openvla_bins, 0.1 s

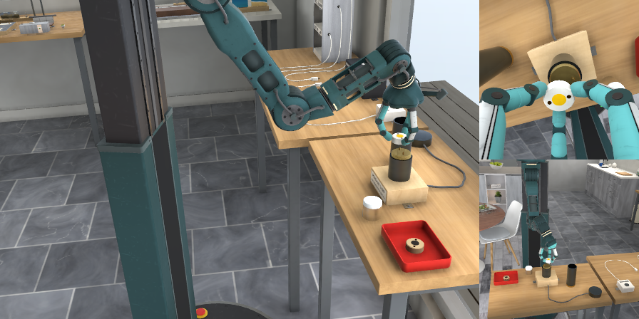R 416 -61 1370, 6 88 48, -69 39 -62, 34, tips 0 -26 152, 22 12 151, -21 12 151. Base. Camera 1579, -5 -88 -47

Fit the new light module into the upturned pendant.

129 132 128 128 129 128 32 128 128 128 128 128 128 128 128 128 128 128 128
